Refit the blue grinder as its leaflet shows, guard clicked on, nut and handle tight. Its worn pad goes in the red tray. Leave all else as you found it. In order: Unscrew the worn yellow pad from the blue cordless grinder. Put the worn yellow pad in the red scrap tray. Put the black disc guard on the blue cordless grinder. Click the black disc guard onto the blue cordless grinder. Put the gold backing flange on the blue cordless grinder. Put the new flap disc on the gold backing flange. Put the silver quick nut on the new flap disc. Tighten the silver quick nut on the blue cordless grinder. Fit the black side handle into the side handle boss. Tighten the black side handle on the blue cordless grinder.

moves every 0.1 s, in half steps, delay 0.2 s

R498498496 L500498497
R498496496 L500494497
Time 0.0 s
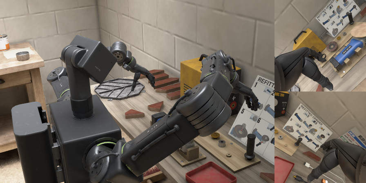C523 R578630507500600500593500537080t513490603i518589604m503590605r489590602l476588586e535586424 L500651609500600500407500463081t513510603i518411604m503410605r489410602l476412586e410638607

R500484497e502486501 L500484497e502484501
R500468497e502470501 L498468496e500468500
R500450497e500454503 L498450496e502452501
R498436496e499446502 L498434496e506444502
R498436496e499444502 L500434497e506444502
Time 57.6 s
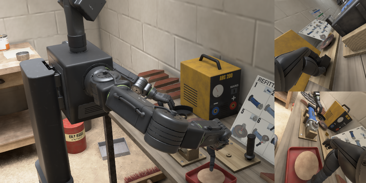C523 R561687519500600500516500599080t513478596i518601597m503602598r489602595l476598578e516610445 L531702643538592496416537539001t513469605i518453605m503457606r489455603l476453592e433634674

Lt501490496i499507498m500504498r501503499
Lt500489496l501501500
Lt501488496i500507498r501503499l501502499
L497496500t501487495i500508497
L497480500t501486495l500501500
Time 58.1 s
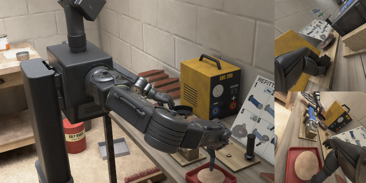C523 R561687519500600500516500599080t513478596i518601597m503602598r489602595l476598578e516610445 L531702643538592496416537539000t513467604i517455605m503458605r490456603l477453592e433634674

L497458500t501485494i499509496m501504498r500503498
L498426499t501483493i499509496
L496400495
L496380478t501481492i499510496m500504498l500501500
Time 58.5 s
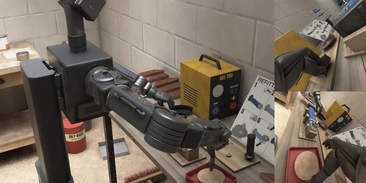C523 R561687519500600500516500599080t513478596i518601597m503602598r489602595l476598578e516610445 L531699644538592496416537539000t514467604i518455605m503459605r490456602l477454592e432631675

L493374454i499511496
L493392417t501480491i499512495m500505498
L491418388t501479490i500514494m501506497r501503499l500501500
L491448367
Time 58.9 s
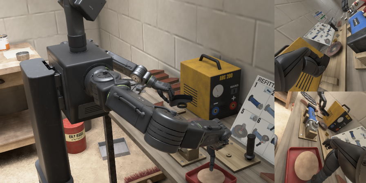C523 R561687519500600500516500599080t513478596i518601597m503602598r489602595l476598578e516610445 L531681640538592496415537539000t514466604i517455605m503459605r489457602l477455592e430624677

L492470355t501477489i499515494l500501500e551554477
L493482351t500475488m500506497r500505498l500501500e565560470
L491486349t500474487
L489488348t500473486i495514493m500507496r501506497l500501499
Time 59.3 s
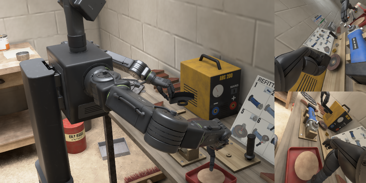C523 R561687519500600500516500599080t513478596i518601597m503602598r489602595l476598578e516610445 L530673619538593496415536539000t515467604i521457605m504459605r490456603l477456592e436631674

L489488348t501472485r501507497l500502499
L489488348t501471484i496516492r501506497l500501500
L489488348t501471484i499518491m499508496e599562415
L489488355e596554409
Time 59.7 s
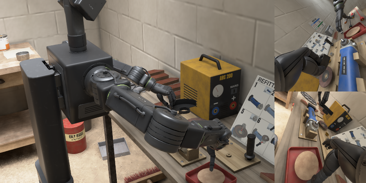C523 R561687519500600500516500599080t513478596i518601597m503602598r489602595l476598578e516610445 L529672594538592496415536539000t514466604i517455606m505459605r489459602l477458591e450643665

L489490365t501470482i498519489m499508495l501501500e587546404
L491496391e566538417
L492502421t501468481i498520489e545528436
L493506454
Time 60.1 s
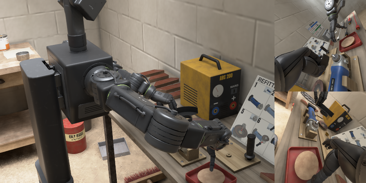C523 R561687519500600500516500599080t513478596i518601597m503602598r489602595l476598578e516610445 L528670574538592496415537539000t515466604i518456605m503460605r489458601l477458592e462649654

L496508478t501467479i498522488m502508495l500501500
hold
Lt502466477i498523487m501509494r501504498
hold
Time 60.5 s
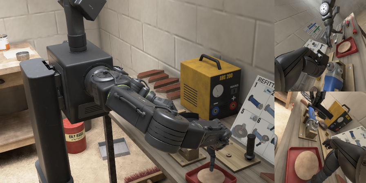C523 R561687519500600500516500599080t513478596i518601597m503602598r489602595l476598578e516610445 L528671564538592496416537539000t515465603i517455605m505460605r489459601l478459592e467653646

Lt501465476i498525486m499510494l500501500
hold
L496498502t502464475i498526485m501511494
Lt502463474i498527484l501502499
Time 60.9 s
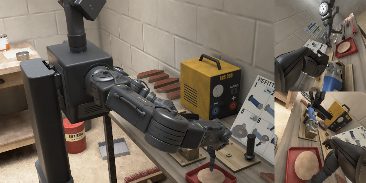C523 R561687519500600500516500599080t513478596i518601597m503602598r489602595l476598578e516610445 L528672563538592496416537539000t515465603i518455605m503460605r490458601l477460592e467654645

hold
L496498502t502462472i498527483m501511492r501505498
hold
L496498502
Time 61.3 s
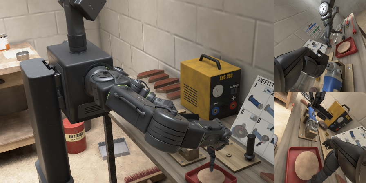C523 R561687519500600500516500599080t513478596i518601597m503602598r489602595l476598578e516610445 L528672564538592496416537539000t515464603i517455605m504460605r490459602l478462591e467654646

hold
hold
L498502499512506504500
L501510496523512509500t501463473m502511493
L502520494529514511500
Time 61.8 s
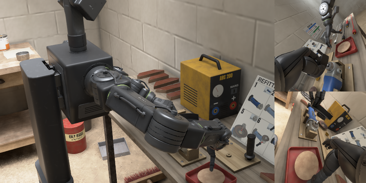C523 R561687519500600500516500599080t513478596i518601597m503602598r489602595l476598578e516610445 L528672564538593496416536540000t515465603i517455605m503460604r490459602l478462591e467653646

L502526494526514511500
L498530496
L497532500
L496524499
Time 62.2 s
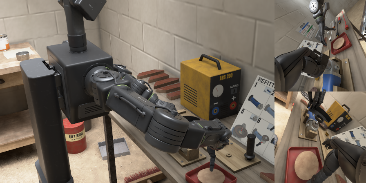C523 R561687519500600500516500599080t513478596i518601597m503602598r489602595l476598578e516610445 L528676563532594507417524550000t515465603i517455605m503460605r490459602l478462591e472650644

L497516500
L497506500
hold
Lt500463473l502501500
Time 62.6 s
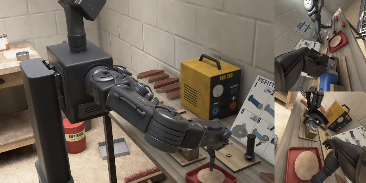C523 R561687519500600500516500599080t513478596i518601597m503602598r489602595l476598578e516610445 L528680563532595508417523551000t515465603i517455605m503460605r490459602l478462591e471652643

hold
hold
L497500500501500498500
L500502500502498497500
L500506500502496494500
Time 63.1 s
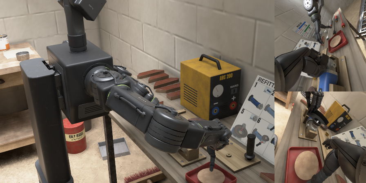C523 R561687519500600500516500599080t513478596i518601597m503602598r489602595l476598578e516610445 L528680563532595508417523551000t514465603i517455605m503460605r490459602l478462591e471652643

L498508499
L497510500t499463474i498528483l502501499
L497512500
L497512500
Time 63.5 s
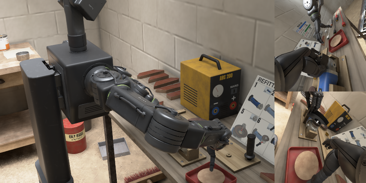C523 R561687519500600500516500599080t513478596i518601597m503602598r489602595l476598578e516610445 L529681563533594509417525550000t514465603i517455605m503460605r490459602l478462591e471653643

L497512500
L497510500
L497510500
L497508500
